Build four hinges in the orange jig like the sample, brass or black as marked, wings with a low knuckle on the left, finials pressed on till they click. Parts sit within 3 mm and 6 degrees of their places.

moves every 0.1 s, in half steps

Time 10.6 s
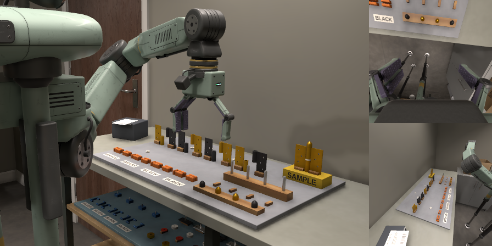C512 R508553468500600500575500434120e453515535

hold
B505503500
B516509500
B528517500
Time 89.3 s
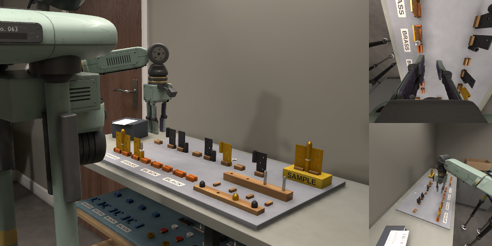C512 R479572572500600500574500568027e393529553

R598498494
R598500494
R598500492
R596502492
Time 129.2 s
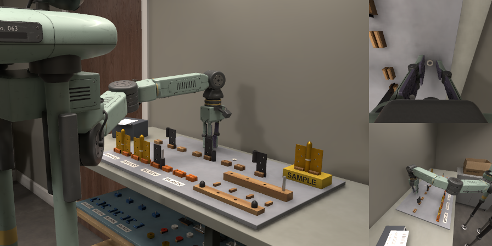C512 R526597613500600500574500568027e449546567

R498512500
R498508500500500500490
R500508500500500500473
hold
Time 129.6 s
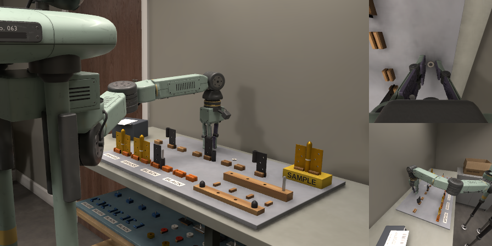C512 R526598613500600500574500568020e449546567

hold
hold
hold
R500504502
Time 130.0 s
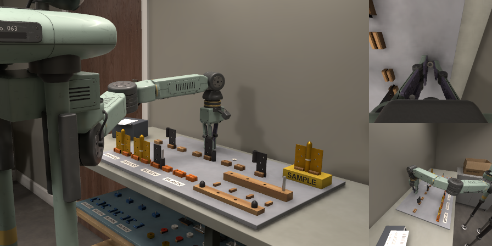C512 R526598613500600500574500568013e449546567

R500494502
R500484500
R494474490
R484472478
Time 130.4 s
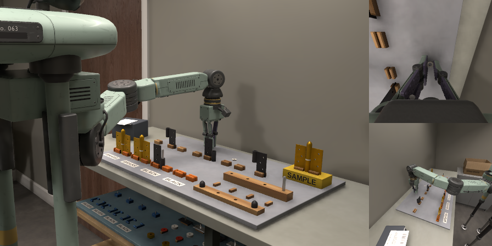C512 R525595613500600500574500568013e448545567

R469472459
R457474443
R449472429
R447474425
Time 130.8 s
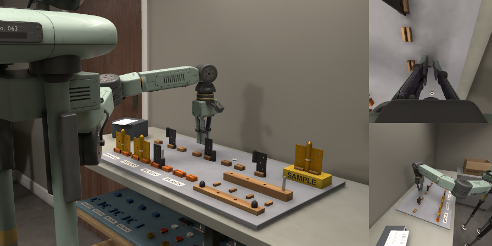C512 R517589601501600501574499568013e433541567

R445474425
R445476425
R444476423
R444474423
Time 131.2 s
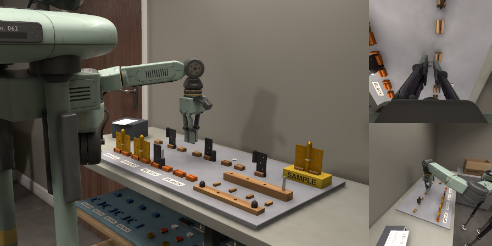C512 R505584584501600501574499568013e417536565

R445476425
R446478423
R445480425
R445482425
